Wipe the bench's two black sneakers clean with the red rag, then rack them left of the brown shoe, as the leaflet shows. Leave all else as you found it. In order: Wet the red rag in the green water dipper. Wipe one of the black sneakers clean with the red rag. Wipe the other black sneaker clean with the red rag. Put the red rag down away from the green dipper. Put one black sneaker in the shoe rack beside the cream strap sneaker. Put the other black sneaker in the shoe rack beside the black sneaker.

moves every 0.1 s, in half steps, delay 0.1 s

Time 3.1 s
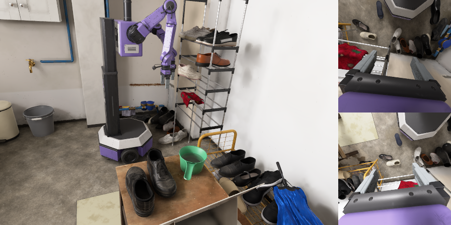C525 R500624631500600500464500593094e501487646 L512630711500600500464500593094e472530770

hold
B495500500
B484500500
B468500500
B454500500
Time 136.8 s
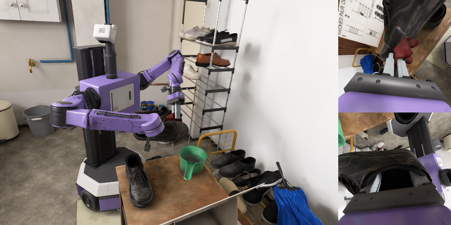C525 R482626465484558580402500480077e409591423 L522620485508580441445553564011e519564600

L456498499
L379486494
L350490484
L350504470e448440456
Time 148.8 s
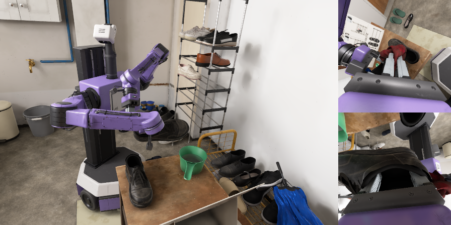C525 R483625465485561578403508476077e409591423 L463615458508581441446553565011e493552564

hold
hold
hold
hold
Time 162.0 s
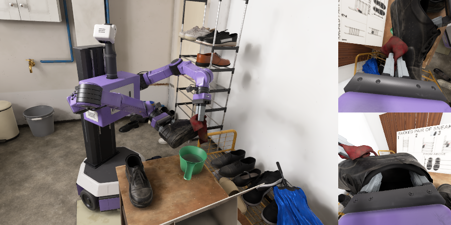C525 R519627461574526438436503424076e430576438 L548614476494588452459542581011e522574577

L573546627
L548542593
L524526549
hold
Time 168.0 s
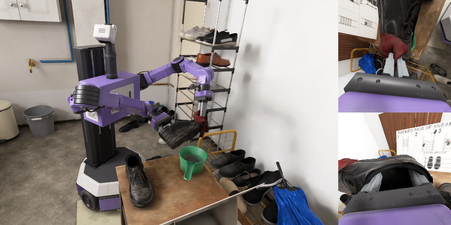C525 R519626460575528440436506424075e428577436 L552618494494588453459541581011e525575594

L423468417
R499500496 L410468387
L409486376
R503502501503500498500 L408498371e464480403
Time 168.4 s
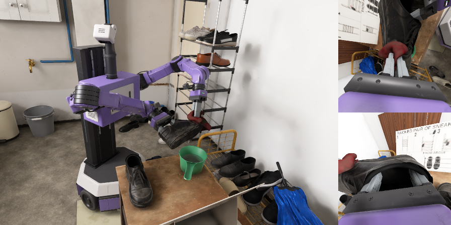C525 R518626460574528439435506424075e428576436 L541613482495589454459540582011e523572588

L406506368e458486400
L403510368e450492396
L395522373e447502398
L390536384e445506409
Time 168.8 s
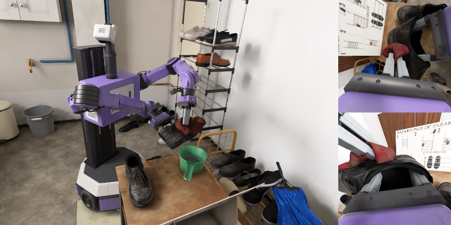C525 R518626460574528439435507424075e428576436 L524614460494589455459539582011e517571568

L397540404
L415538427
R503496501501498497500 L443530457
hold
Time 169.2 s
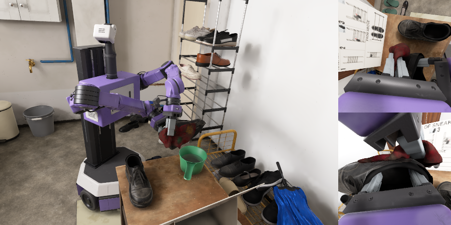C525 R518626460574529439435508424074e428576436 L508620444495589454459540582011e508574553

hold
hold
hold
hold
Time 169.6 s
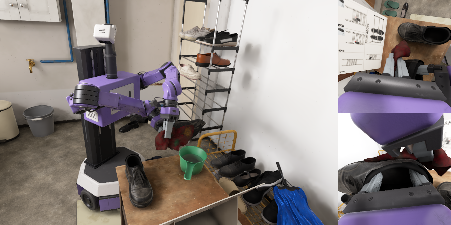C525 R518626460574529440435508424075e428576436 L506621443494589454459540582011e507575551

hold
L501502497
hold
hold
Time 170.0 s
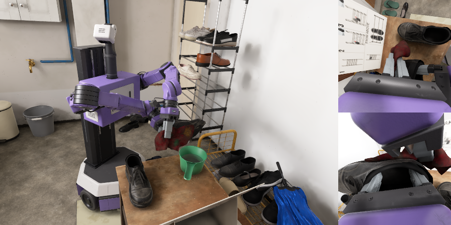C525 R518626460574529439435508424075e428576436 L506621443494589454459540582011e507575551

R502502499502502499500 L518476512
L539452531
R502500499501502497500 L576448567
L600466599
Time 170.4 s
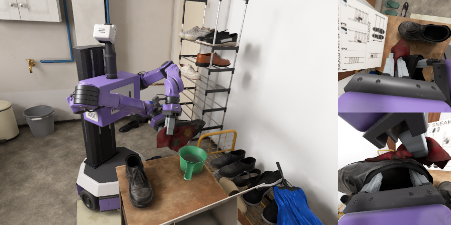C525 R518626460574529439435508425075e428576436 L509616446495588454459540582011e508574553

L608486620
L601494627e551476633
L591502627e540482631
L587506625e530490628
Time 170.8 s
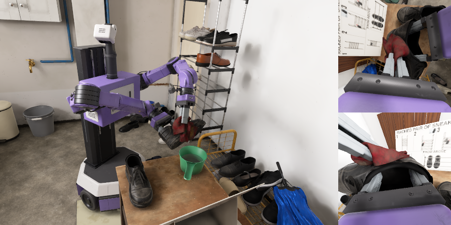C525 R518626460574529439435508425075e428576436 L527613466494588453459541581011e518571571

L589516621e524502619
L590526615e519510611
R501498497503502498500 L587534605e515516599
L573536588e509516584
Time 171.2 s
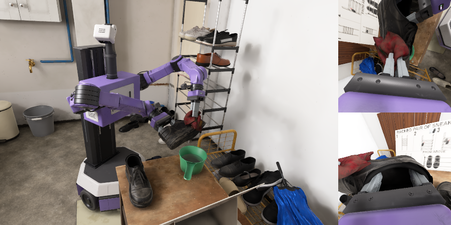C525 R518626460574529439435507425075e428576436 L542615487494588453459541582011e523572590

L520516532e499498540
L461492471e488480496
L417476419e480466453
L404478394500500500500e477466431
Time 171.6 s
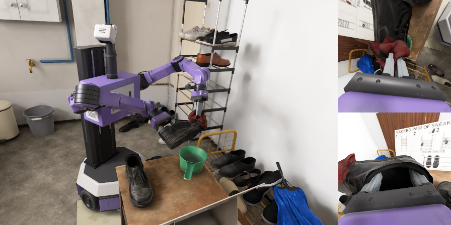C525 R518626460573530438434507425075e428576436 L544617492494588454459540582011e525573597

R500502500 L410484385
L416484378
L419490373
R502500499503500498500 L417496370
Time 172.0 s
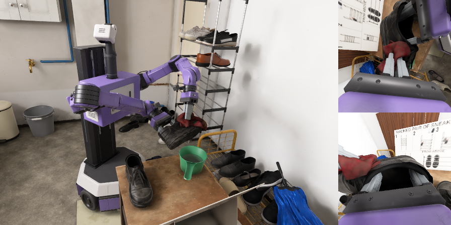C525 R518626460573529438434507425075e428576436 L528613472494589454459540582011e520570581

L407504370
R502502499503500498500 L393514374
L397530401e443500421
L417540436
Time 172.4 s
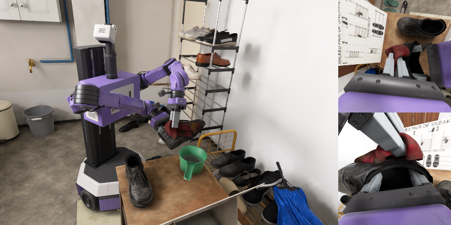C525 R518626460573530438434508426075e428576436 L511614450494589454459540582011e512571560

L470512484
L520476525
L573458566
R501500502502500499500 L600470599
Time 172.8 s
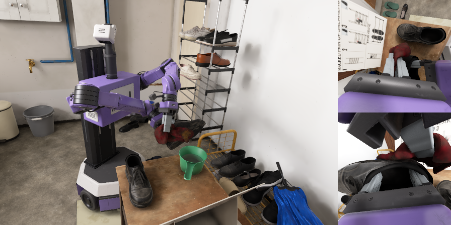C525 R518626460573530439434509425075e428576436 L506615448494588453459541581011e508571555

L604490618
R502500499 L594504625
L583518623e538490629
L582526618e529496623
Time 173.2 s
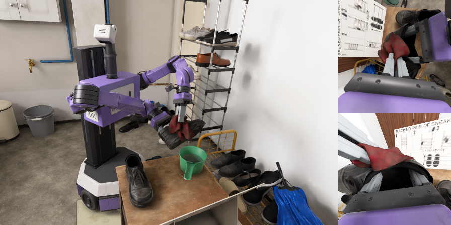C525 R518626460573531439434509425075e428576436 L523612468494588452459542581011e518569573

R501500497503500498500 L587528615
L592526611
L595528605
L584530586
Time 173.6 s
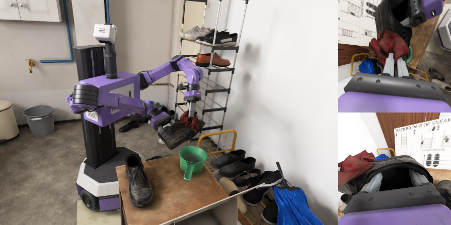C525 R518627460573532439434508425075e427576436 L537616488494588452459542581011e523571592

L521514517
R500500500 L450492445
L401478396
L395476388
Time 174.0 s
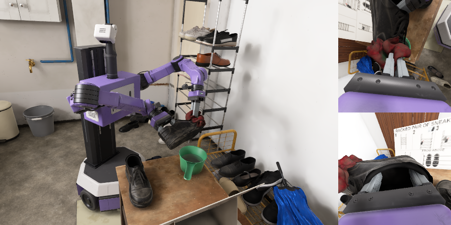C525 R518626460572531439433508426075e427576436 L539617490494588453459540582011e524573597

R500500500503498498500 L409480397e468466425
R504500502 L423480403
L430484395
L431490387
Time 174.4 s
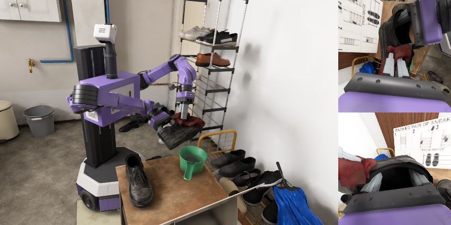C525 R517627459572532439433509426075e427576436 L524612472495589454459540582011e520568581

R502498503502500496500 L417502380
L404510386
L400524409
R502500499502500499500 L416532439
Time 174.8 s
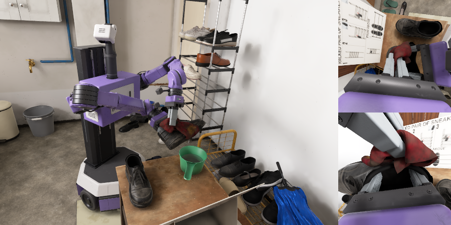C525 R517626460573532439434510426075e427576436 L508612453494589454459540582011e512569562

L470512482
L528482519e506478533
L580470559e530474572
R500500500502500499500 L603480589e544476599
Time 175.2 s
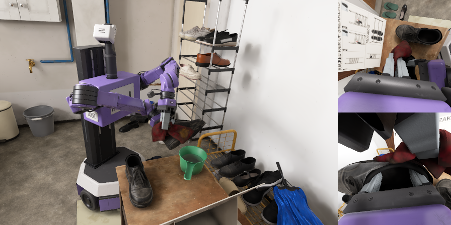C525 R517626459573533439434510426075e427576436 L504613450494588453459541582011e508570557

L595496605
L577506607
L564514599
L567522590
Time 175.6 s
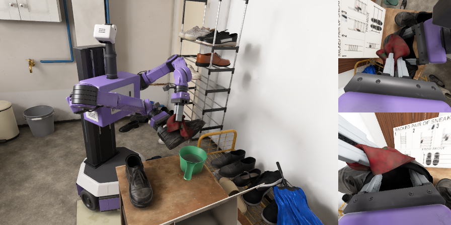C525 R517626460572533440434510426075e426576436 L519611468494588452459541581011e517568574

R502502499503500498500 L579524589
L591526593
L603528604
L605528605
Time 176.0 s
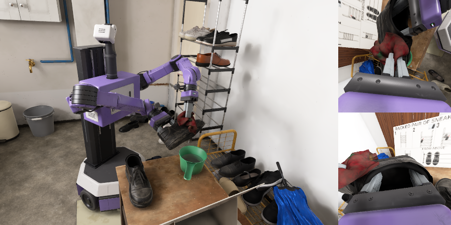C525 R517627460572534440434509426075e426576435 L533615484494588452459541581011e522570589

L577520576e503508571
L539512539
hold
hold
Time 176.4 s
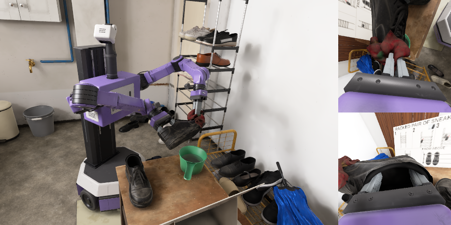C525 R517627460572534440434510426075e426576436 L545618496494588453459541581011e525574600

hold
hold
hold
hold
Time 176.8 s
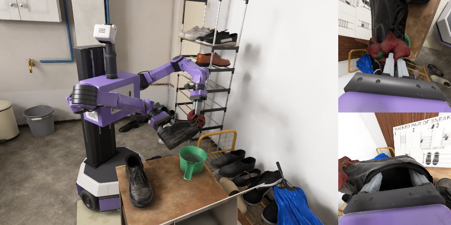C525 R517627459572534440433510426075e426576436 L545618496494588453459541582011e524574600

L502502496
hold
hold
hold
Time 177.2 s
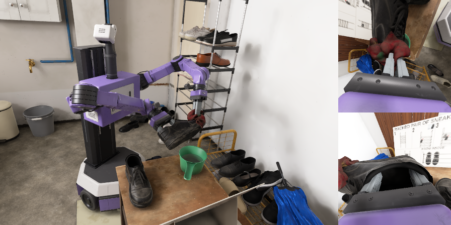C525 R517627459572534439433510426075e426576436 L545618496494588453459541582011e525574600

hold
hold
hold
hold
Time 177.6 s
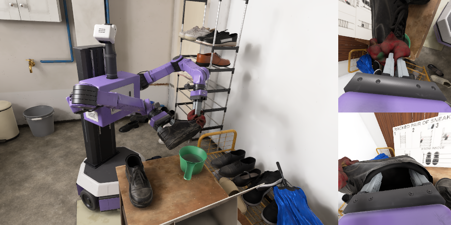C525 R517627459572534439433510426075e426576436 L545618496494588453459541582011e525574600

hold
L502482499
R498500497503498498500 L501460497
R481500476508496502500 L493440493502500499500
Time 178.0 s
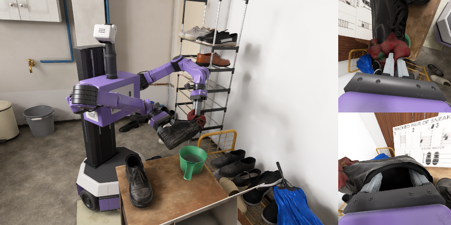C525 R517627459572534439433510426075e426576436 L545616496494588453459541582011e524573600

R460502450514494510500e408510455 L483440485503504498500
R437504420523492516500e356524439 L471464479507506495500
R422506401526492521500e324544439 L463490475508508494500
R413506392530492523500e306560452 L460512474511508495500
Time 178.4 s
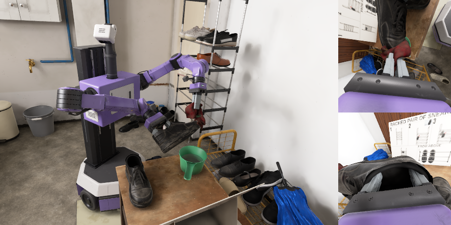C525 R510627450572544446436512424074e414578429 L542607493495589455461539583011e522569597

R409504390530492523500 L460518474509510496500
R409504390530492523500 L460520474509510496500
R409504390530492523500 L459520472508510494500
R409504390532492524500 L461520471510510493500
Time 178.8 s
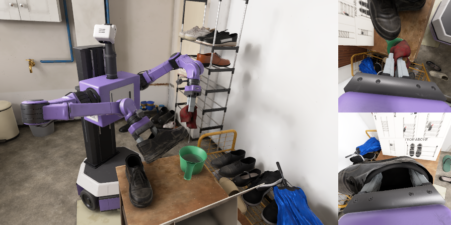C525 R493627431566563460438515423074e383589423 L534610489495592461467536587011e521567592

R409504390532492524500 L461520471510510493500
R408502391532492524500 L458522471511512495500
R409502393532492524500 L452528470511512495500
R408502391532492524500 L443538464514514493500
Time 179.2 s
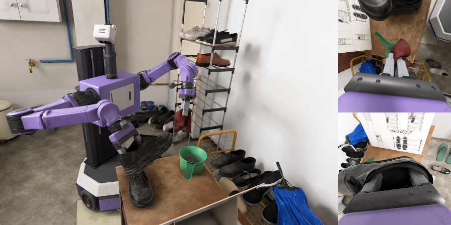C525 R477628412557579477441520422073e366602426 L527613484496594466474532591011e519566585

R408502391532492524500 L437546458516516491500
R408502391531492527500 L431554453518516490500
R408500391531490527500 L428556452516518491500
R408498391531490527500 L426558454516518491500e459492431
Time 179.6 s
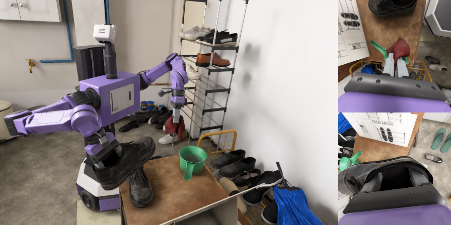C525 R460628394545589495442525422074e363605427 L515621477499597476483524596011e515566574

R410496395530492526500 L429562454516518491500
R424496412524494520500 L441578461513514491500
R443498432519496516500 L455598470510510493500
R470498460 L476610483507506495500
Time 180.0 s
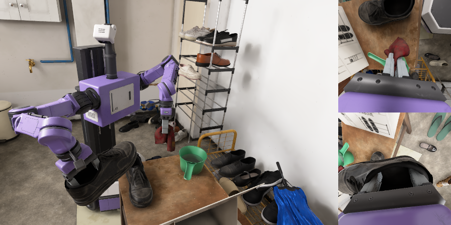C525 R445627377532594513443530423075e370598425 L503633469502599485494516599011e509567561

L490614492
R501498494 L499612498
R502500499501500502500 L500612500
L502614499e510536486
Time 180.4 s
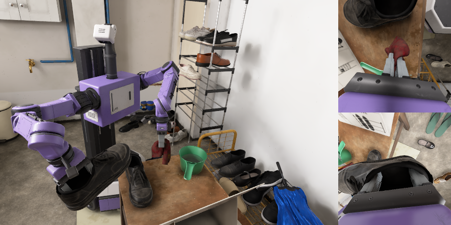C525 R442627373529595516443530424075e373595424 L501653468503599487495513599011e510575554

L502614499e506536484
L503614501e505538482
L500610500e503540483
L502594499e501536484
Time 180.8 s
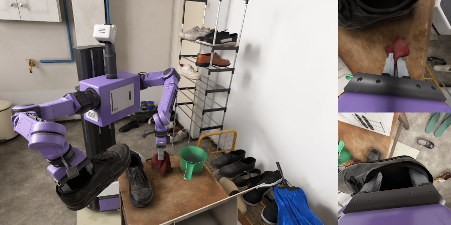C525 R442627373528595516443530424075e374595424 L501673468503599487495513599011e512584550

L502572499e500526490
L502542499e498510494
Le498496501
hold
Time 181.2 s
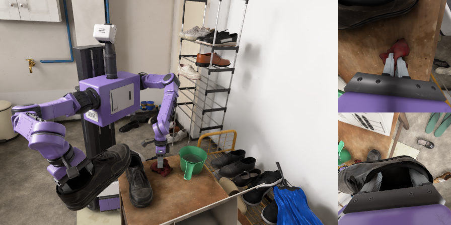C525 R442627373528595516443530424075e374595424 L501684468503599486495514599011e512591547

hold
hold
hold
L502504499500500500540
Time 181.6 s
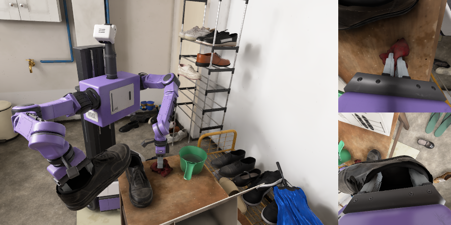C525 R442627373528595516443530424075e374595424 L501684468503599486495514599011e512592547

L502504499500500500540
L502504499500500500540
L502502499501500502518
hold
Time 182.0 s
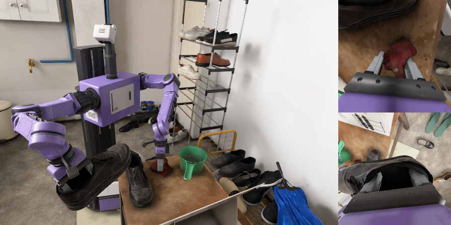C525 R442627373528595516443530424075e374595424 L501684468503599486495514599065e512592547

hold
L502498499
L502478499
L502450499
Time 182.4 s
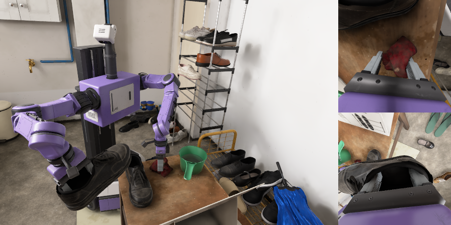C525 R442627373528595516443530424075e374595424 L501684468503599487495513599065e512592547

L502412499
L502388499
L502372499
L502368499500500500500e483420531
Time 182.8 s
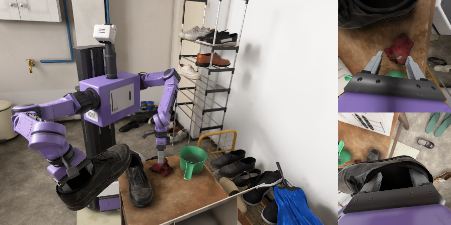C525 R442627373528595516443530424075e374595424 L501668468503599486495514599065e512585551

L502366499
L501372497
L502394499
L502422499
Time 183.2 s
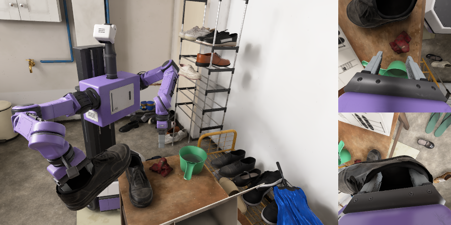C525 R442627373528595516443530424075e374595424 L501645468503599486495514599065e509573555

L502456499
hold
hold
hold
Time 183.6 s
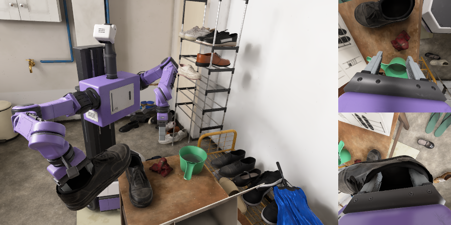C525 R442627373528595516443530424075e374595424 L501637468503599486495514599065e508569557

hold
hold
hold
L503504501
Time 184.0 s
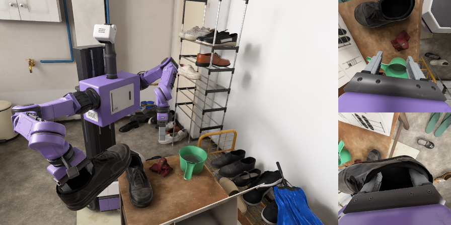C525 R442627373528595516443530424075e374595424 L501637468503599486495514599065e508570557

hold
hold
hold
hold
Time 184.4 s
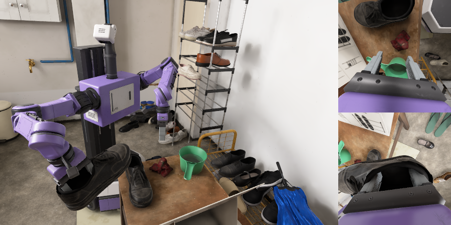C525 R442627373528595516443530424075e374595424 L501637468503599486495514599065e508570557

hold
Le513508508
Le525524507
Le533536509
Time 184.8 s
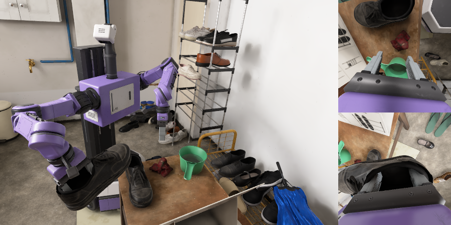C525 R442627373528595516443530424075e374595424 L501637468503599486495514599065e508570557

Le531538506
hold
hold
hold
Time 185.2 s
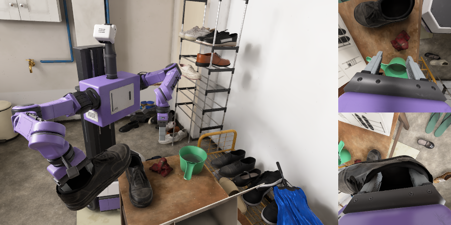C525 R442627373528595516443530424075e374595424 L501637468503599486495514599065e514578557

hold
hold
L505488511490504502504
L508470526478506503511
